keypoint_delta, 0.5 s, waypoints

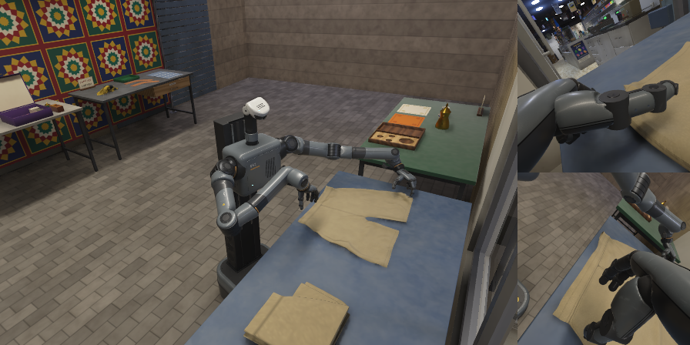R 184 938 1340, 1 100 0, 58 -1 82, 63, tips 17 7 124, 27 86 125, 6 86 124, -16 86 121. L 787 1066 1577, -2 93 -37, -64 27 72, 25, tips 108 -20 79, 26 -79 125, 6 -44 75, -13 -40 67. Base. Camera 1071, -2 49 87, 100 5 0

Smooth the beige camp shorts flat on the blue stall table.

R498500501506500501501500494t500500500i500500500m500500500r500500499 L503496504502500498496503504t500500500i500500500m500501500r500500500 B500500500
